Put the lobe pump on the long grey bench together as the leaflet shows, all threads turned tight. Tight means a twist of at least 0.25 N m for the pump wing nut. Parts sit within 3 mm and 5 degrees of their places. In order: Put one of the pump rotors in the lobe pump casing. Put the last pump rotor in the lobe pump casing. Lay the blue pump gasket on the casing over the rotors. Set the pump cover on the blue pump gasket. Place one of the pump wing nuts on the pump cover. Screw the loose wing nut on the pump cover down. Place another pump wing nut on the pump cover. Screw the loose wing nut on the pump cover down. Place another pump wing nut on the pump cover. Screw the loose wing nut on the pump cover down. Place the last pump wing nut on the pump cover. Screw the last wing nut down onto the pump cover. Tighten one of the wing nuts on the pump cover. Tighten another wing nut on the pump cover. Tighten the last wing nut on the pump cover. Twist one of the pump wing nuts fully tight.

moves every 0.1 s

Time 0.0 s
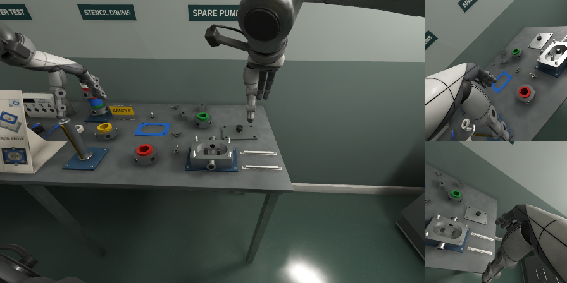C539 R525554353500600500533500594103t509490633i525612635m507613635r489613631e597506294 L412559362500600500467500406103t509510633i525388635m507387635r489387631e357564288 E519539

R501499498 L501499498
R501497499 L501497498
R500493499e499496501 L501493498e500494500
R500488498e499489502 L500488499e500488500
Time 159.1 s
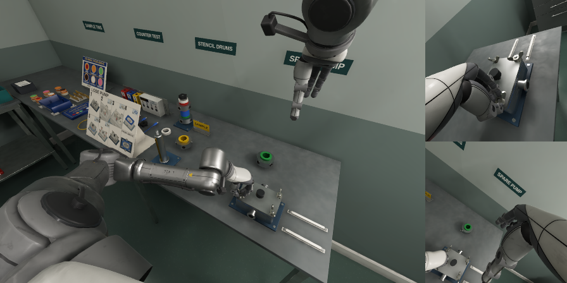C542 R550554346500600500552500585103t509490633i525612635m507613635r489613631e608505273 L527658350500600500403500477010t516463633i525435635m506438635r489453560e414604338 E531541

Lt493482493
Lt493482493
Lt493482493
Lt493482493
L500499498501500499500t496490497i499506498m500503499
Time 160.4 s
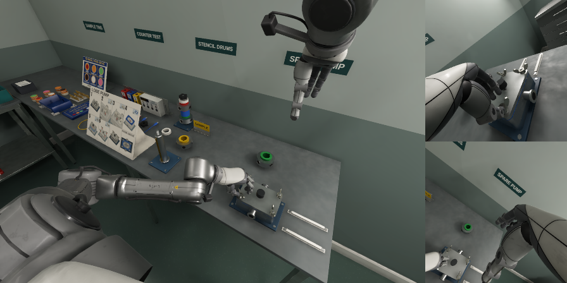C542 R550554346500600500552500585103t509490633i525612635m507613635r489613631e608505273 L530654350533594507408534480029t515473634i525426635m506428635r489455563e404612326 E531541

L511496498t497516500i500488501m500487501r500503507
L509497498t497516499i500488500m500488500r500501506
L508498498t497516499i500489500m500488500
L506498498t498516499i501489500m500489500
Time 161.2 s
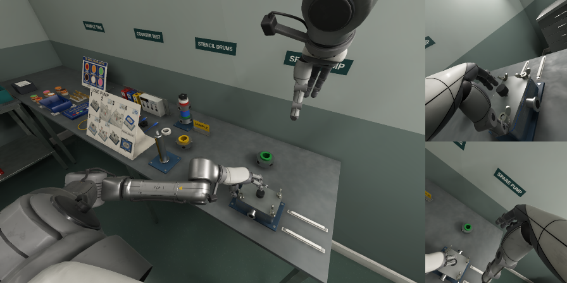C542 R550554346500600500552500585103t509490633i525612635m507613635r489613631e608505273 L533653349534594508409535480084t510500634i526399636m507400635r489456571e407614325 E531541

L501499503
L503499512t500499500
L509499517
L516499514
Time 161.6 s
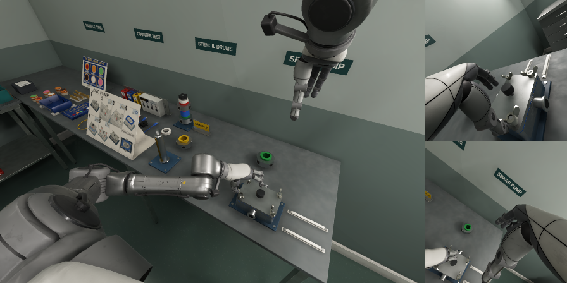C542 R550554346500600500552500585103t509490633i525612635m507613635r489613631e608505273 L536653355534594508408535480084t510500634i526399636m507400635r489456571e409613328 E531541

L520500506
L522499496
L519498487t501496501
L512499479t501494501
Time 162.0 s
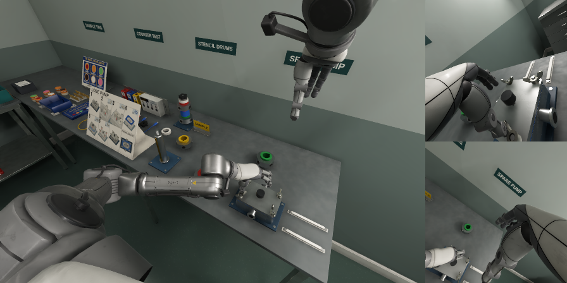C542 R550554346500600500552500585103t509490633i525612635m507613635r489613631e608505273 L543653353534594508408535480086t510502633i526399636m507400635r489456571e416616330 E531541

L503499475
L492500475t501494501
L484500482
L478501491t500501500
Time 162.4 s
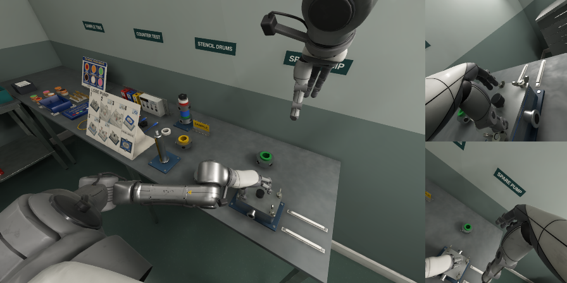C542 R550554346500600500552500585103t509490633i525612635m507613635r489613631e607505273 L541653346534594508408535481077t511493635i526399636m507400635r489456571e413619325 E531541

L478501502t499504499
L481500513t499506499
L490500519t499507499
L501499522t499507499
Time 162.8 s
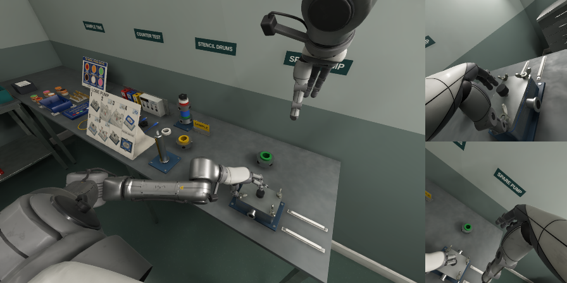C542 R550554346500600500552500585103t509490633i525612635m507613635r489613631e608505273 L534653351534594508409535480081t511498634i526399636m507400635r489456571e407615326 E531541

L510499520500500500500
L518499513
L522499503
L522499492t500498500
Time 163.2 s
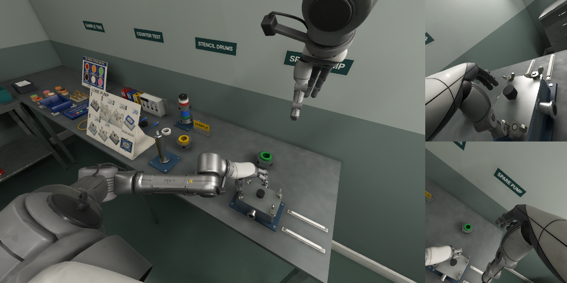C542 R550554346500600500552500585103t509490633i525612635m507613635r489613631e608505273 L541654355534594507409535480086t510503633i526399636m507400635r489456571e414614330 E531541

L517498483
L508499477t501496500
L498499475
L489500477t500497501
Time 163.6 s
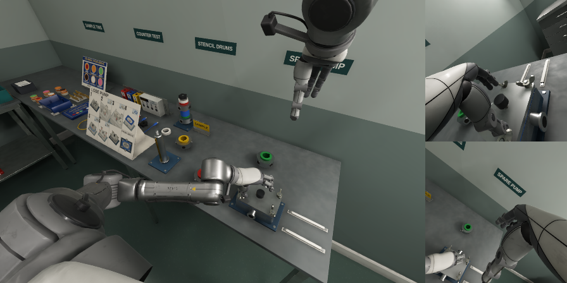C542 R550554346500600500552500585103t509490633i525612635m507613635r489613631e607505272 L543653347534594508408535481081t511497633i526399636m507400635r489456571e416619327 E531541

L482501484
L477501495
L479500506t499504499
L485500516t499506499
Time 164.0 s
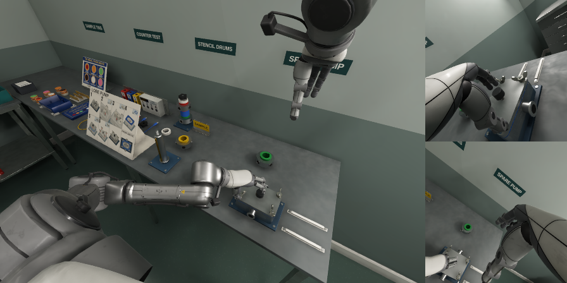C542 R550553346500600500552500585103t509490633i525612635m507613635r489613631e608505273 L535654348535594508409535480079t511495634i526399636m507400635r489456571e409617324 E531541

L494500521t499506499
L504500522t499506499
L513499517
L520499508
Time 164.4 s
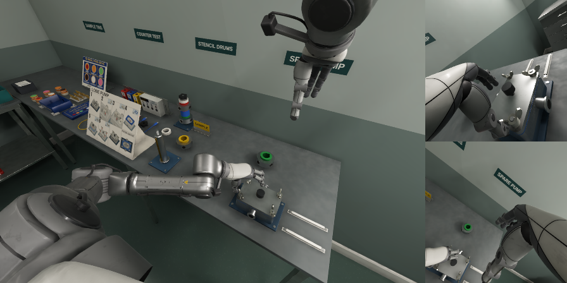C542 R550554346500600500552500585103t509490633i525612635m507613635r489613631e608505273 L537654356534594507409535480087t510503633i526399636m507400635r489456571e410613329 E531541

L522499499t500498500
L520499488
L514498481t501496501
L505499476t501495501
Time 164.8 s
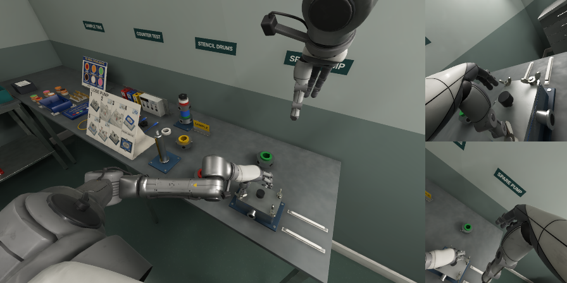C542 R550554346500600500552500585103t509490633i525612635m507613635r489613631e608505272 L544654351534594508408535480085t510501633i526399636m507400635r489456571e417617329 E531541

L495500475
L486500479t500497501
L479500488
L477501499t500503500e479488498
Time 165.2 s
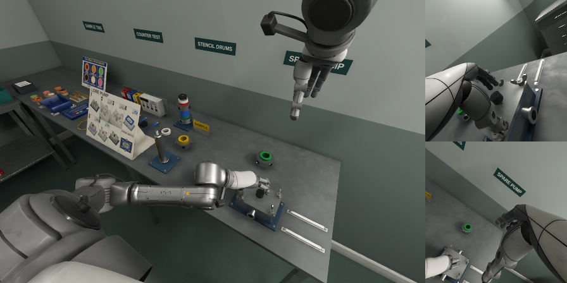C542 R550554346500600500552500585103t509490633i525612635m507613635r489613631e607505273 L538654346535594508409535480078t511494635i526399636m507400635r489456571e412619324 E531541

L481501510t499505499
L488500518t499506499
L497500522t499506499
L507499521t499505499
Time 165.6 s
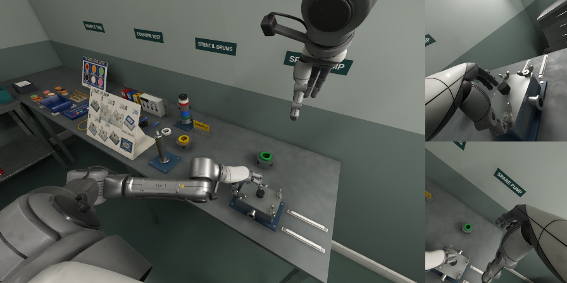C542 R550554346500600500552500585103t509490633i525612635m507613635r489613631e608505273 L534654353534594507409535480084t510501634i526399636m507400635r489456571e408613327 E531541

L516499515
L522499505
L522499495t500497500
L519498485t501496500
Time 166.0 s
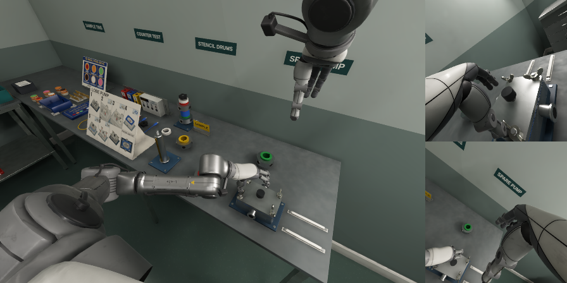C542 R550554346500600500552500585103t509490633i525612635m507613635r489613631e608505273 L542654354534594507408535480087t510503633i526399636m507400635r489456571e415615330 E531541

L511499479t501495500
L501499475t501496500
L491499476t501497501
L483500482t500498501
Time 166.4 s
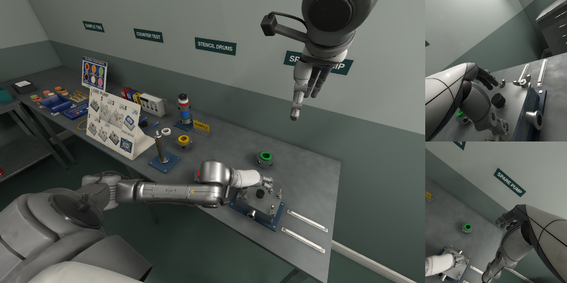C542 R550554346500600500552500585103t509490633i525612635m507613635r489613631e607505273 L541654346534594508408535481079t511495634i526399636m507400635r489456571e415619326 E531541

L478501492
L478501504t499504500
L483500514t499506499
L491499520t499506499
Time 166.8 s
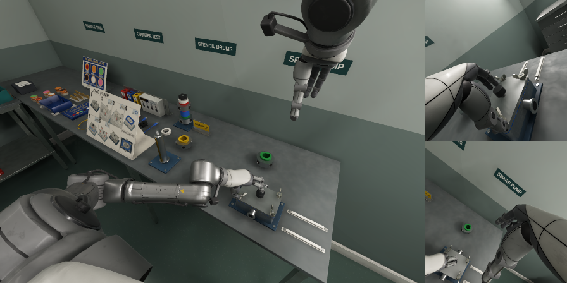C542 R550554346500600500552500585103t509490633i525612635m507613635r489613631e608505273 L534654349535594507409535480080t511496634i526399636m507400635r489456571e408616325 E531541

L500498521t499506499
L507498516
L511497510
L511497504
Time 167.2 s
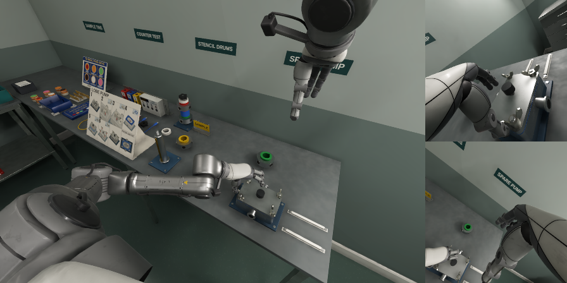C542 R550554346500600500552500585103t509490633i525612635m507613635r489613631e608505273 L537654355534594507409535480088t510504633i526399636m507400635r489456571e410613329 E531541

L509498502t501497500
Lt501495501
Lt501493501
Lt501492501
Lt502490501
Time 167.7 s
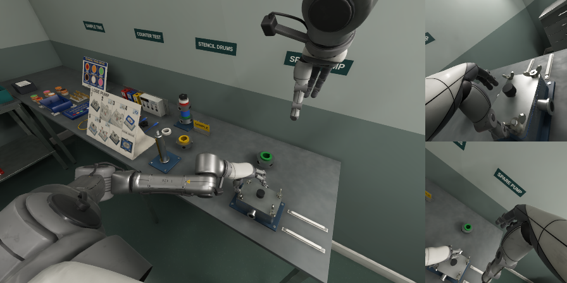C542 R550554346500600500552500585103t509490633i525612635m507613635r489613631e608505273 L538654356534594507409535479089t510505633i526399636m507400635r489456571e412613330 E531541

L504499498501503500500t502489501
L507499495501507500500t502488501
L510498494500510499500t502488501
L512498492500511499500t502487501
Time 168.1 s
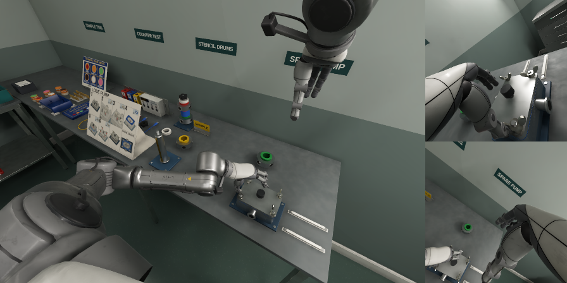C542 R550554346500600500552500585103t509490633i525612635m507613635r489613631e608505273 L539654355534594505407534487088t510504633i526399636m507400635r489456571e413609334 E531541

L513498491500512499500t502485501
L513498490500512499500t503483501
L514498489499511498500t503481501
L515498488499511498500t503479501
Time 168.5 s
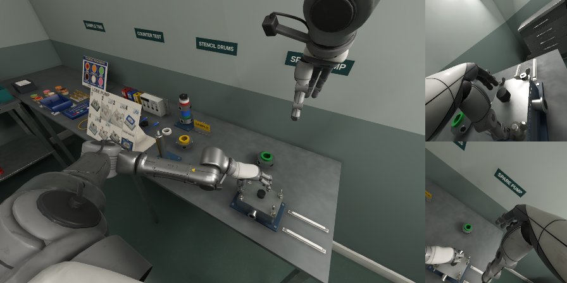C542 R551554346500600500552500585103t509490633i525612635m507613635r489613631e609505272 L542654352534594500406533502092t509508633i526399636m507400635r489456571e417599343 E531541

L514498489499510498500t504476501
Lt504474501
Lt504473501
Lt505472501
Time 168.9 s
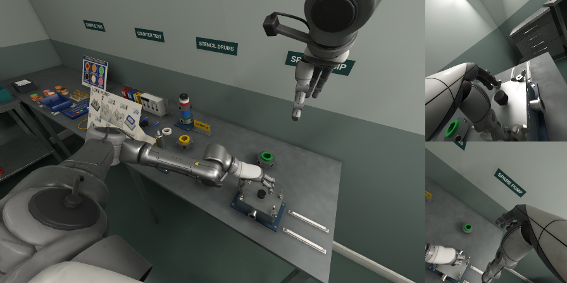C542 R551554345500600500552500585103t509490633i525612635m507613635r489613631e610505272 L543654351532595497406532510093t509509632i526399636m507400635r489456571e421592347 E531541

Lt505471501
L511498493t505470500
L512498492t505469500
Lt505468500
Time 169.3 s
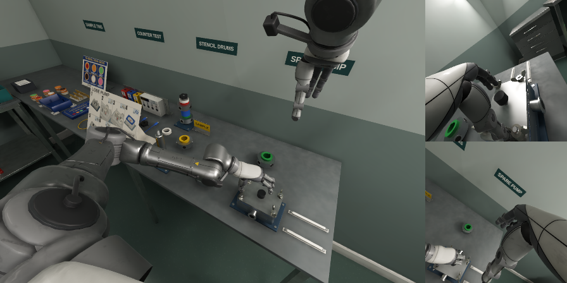C542 R551554345500600500552500585103t509490633i525612635m507613635r489613631e610505272 L544654351532595497406532510092t509508633i526399636m507400635r489456571e421592347 E531541

L513498491t505468500
L514498490t505467499
L514498490t506466499
L514498490
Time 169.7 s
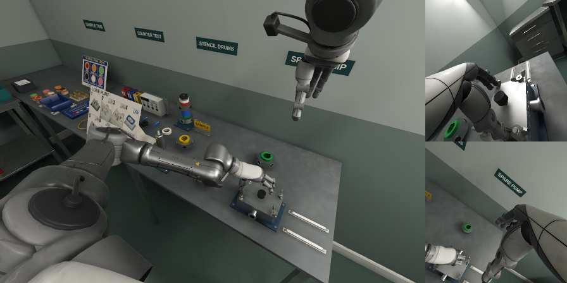C542 R551554345500600500552500585103t509490633i525612635m507613635r489613631e610505271 L544654350532595497406532511092t509508633i526399636m507400635r489456571e422592347 E531541

Lt506465499
hold
Lt506464499
hold
L511497491t506463499
L501497496
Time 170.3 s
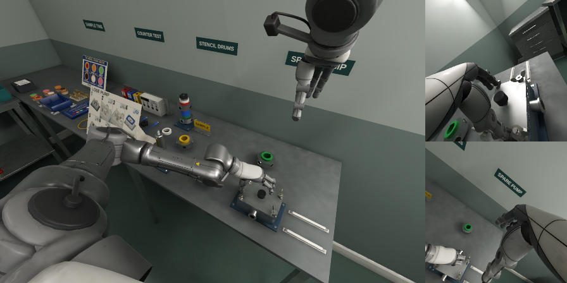C542 R551554345500600500552500585103t509490633i525612635m507613635r489613631e610505271 L544654350532595497406532511092t509508633i526399636m507400635r489456571e422592347 E531541

L491493501t506462499
L493480501
L500463498
L502450495t504477499
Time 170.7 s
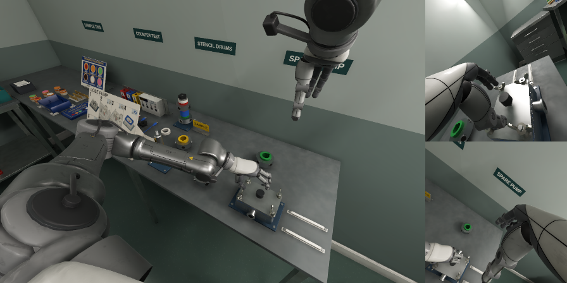C542 R550554345500600500552500585103t509490633i525612635m507613635r489613631e608505272 L540647352535594496407535511062t514478633i526399636m507400635r489456571e415585348 E531541

L501447497t499508501
L506447498500502500500t496523502
L516453498500504500500t496523501
L532478497499507500500
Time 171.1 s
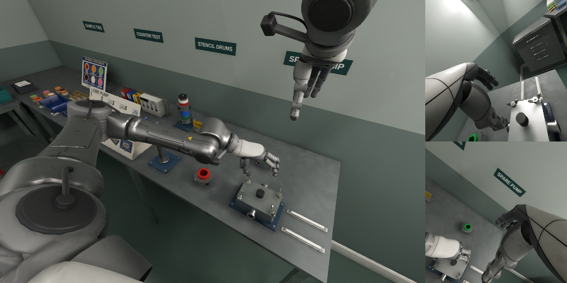C542 R550554346500600500552500585103t509490633i525612635m507613635r489613631e608505273 L543626352535594496407535513077t511493634i526399636m507400635r489456571e416571353 E531541

L545503495499510500500t499506499
L550520494500511500500
L547528495501510500500
L542531495501509500500
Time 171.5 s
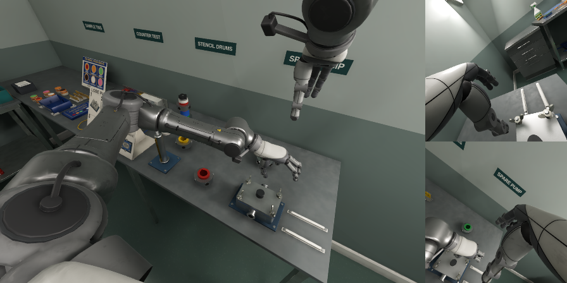C542 R550554346500600500552500585103t509490633i525612635m507613635r489613631e607505272 L561632350534594490410535526082t511499634i526399636m507400635r489456571e438570360 E531541

L537531496500508500500
L525529496500505500500
L511528496
L501524498e508518495
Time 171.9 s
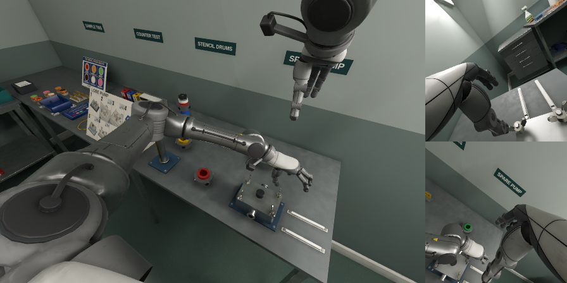C542 R550554345500600500552500585103t509490633i525612635m507613635r489613631e607505273 L572645349532594487413535534083t511499634i526399636m507400635r489456571e452579359 E531541

L499519499501500499500e505514496
L499516499
L500514498
L501507498
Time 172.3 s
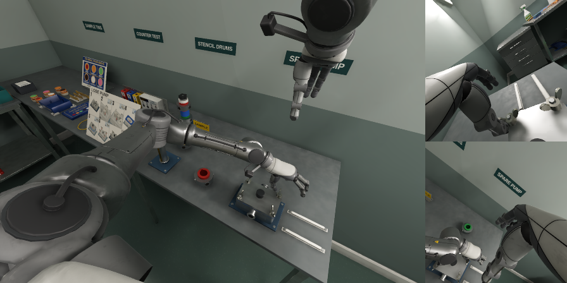C542 R550554346500600500552500585103t509490633i525612635m507613635r489613631e607505273 L573653349533593487413536534083t511499634i526399636m507400635r489456571e453583358 E531541

L500502498
hold
hold
L503499500
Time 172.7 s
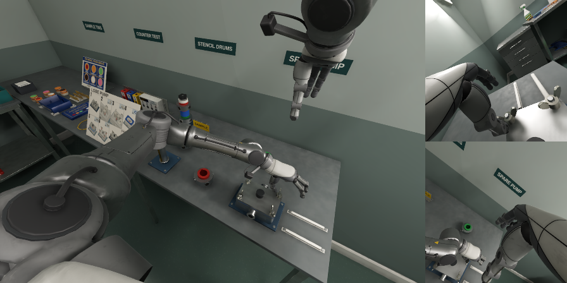C542 R550554346500600500552500585103t509490633i525612635m507613635r489613631e607505273 L572653349533593487413536534083t511499634i526399636m507400635r489456571e453584358 E531541

L507500502
L510500501
L510499499
L509499498
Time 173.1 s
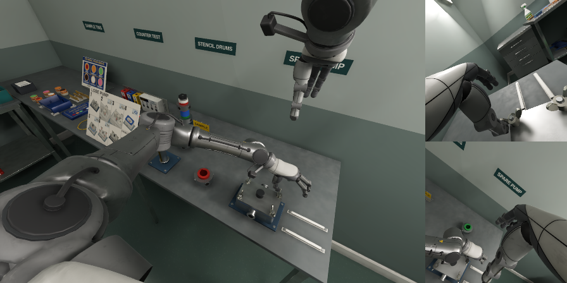C542 R550554346500600500552500585103t509490633i525612635m507613635r489613631e607505273 L576654350533593487413536534083t511499633i526399636m507400635r489456571e456585357 E531541

L508499497
L506499496
Lt501496501
Lt501494501
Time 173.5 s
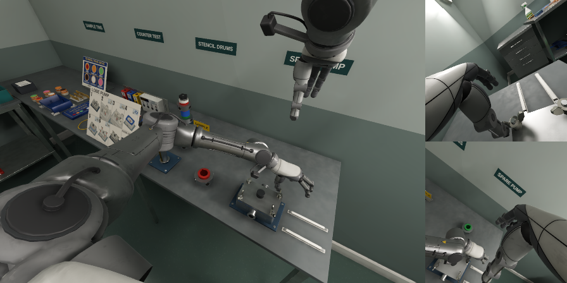C542 R550554346500600500552500585103t509490633i525612635m507613635r489613631e608505273 L578654350533594487413535534087t510503633i526399636m507400635r489456571e459585357 E531541

Lt501493501
L503499497500502500500t501492501
L503500493500508500500t501490501
L504500488500514499500t502489501
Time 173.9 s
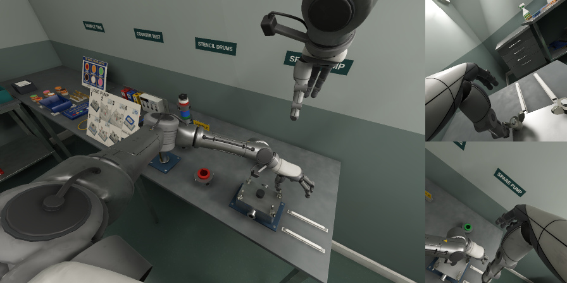C542 R550554346500600500552500585103t509490633i525612635m507613635r489613631e608505273 L578654349531594486414534537088t510504633i526399636m507400635r489456571e460586357 E531541

L505499485500518499500t502488501
L506499484499519499500t502487501
L506499482499519499500t502485501e525510492
L506499481499519499500t503483502
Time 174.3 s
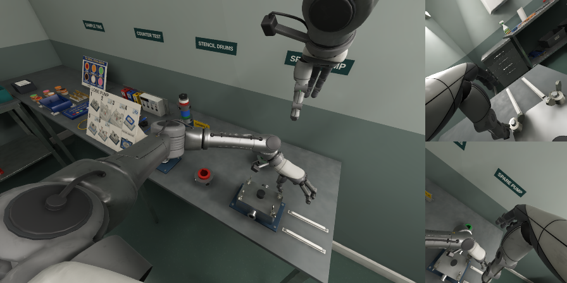C542 R550554345500600500552500585103t509490633i525612635m507613635r489613631e608505272 L578654346528594480424534555090t509506633i526399636m507400635r489456571e467590354 E531541

L506500480499519499500t503481502
L506500481498518499500t503478502
L506500484497512499500t504474502
Lt505471502
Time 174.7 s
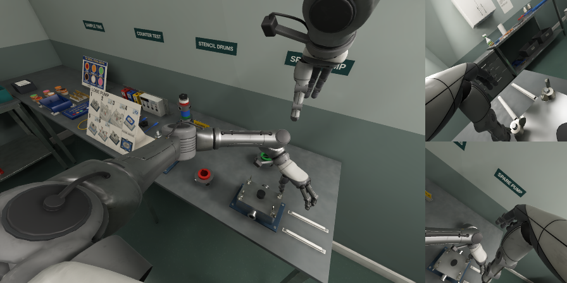C542 R550554345500600500552500585103t509490633i525612635m507613635r489613631e609505272 L578654342521594475439533572095t509511632i526399636m507400635r489456571e475591352 E531541

L507500488498503498500t505468501
Lt505466501
L507500487t506466500
Lt506466500
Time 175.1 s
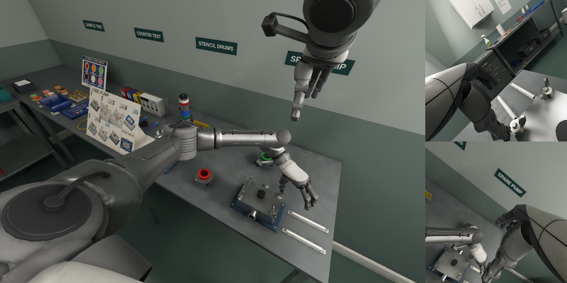C542 R550554345500600500552500585103t509490633i525612635m507613635r489613631e609505271 L578654342521595475441532574092t509508633i526399636m507400635r489456571e475591351 E531541

L508500485t506466499
L509500482
L510500482t506466499
hold
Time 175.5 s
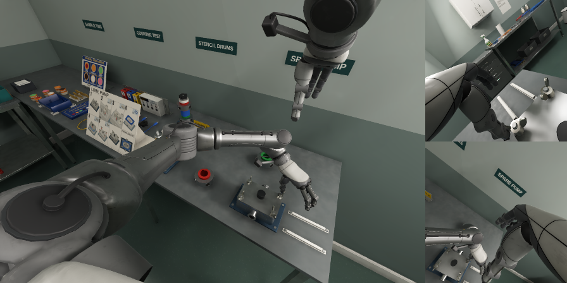C542 R550554345500600500552500585103t509490633i525612635m507613635r489613631e609505271 L578654341521595476441532574091t509507633i526399636m507400635r489456571e475591351 E531541

Lt506465499
Lt506464499
Lt506463499
L504500490
L498499502t506462499
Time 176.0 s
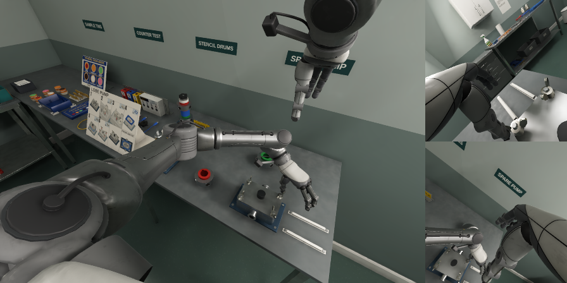C542 R550554345500600500552500585103t509490633i525612635m507613635r489613631e609505271 L578654342521595475441532574090t509506633i526399636m507400635r489456571e475591351 E531541

L496490506t506463499
L498473501e497490505
L500456497498500499500e495479510
L499447496499499499500t502487500e493473512
